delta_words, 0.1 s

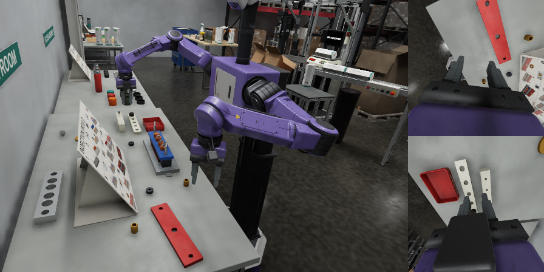R -367 474 1319, 0 100 0, -93 0 -38, 28. L 40 456 641, 0 100 0, -99 0 12, 54. Base. Camera 635, 3 44 90, 100 -8 0

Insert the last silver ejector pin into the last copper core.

R left 48 down 18 away 58 tipaway 0 L right 0 B500500500
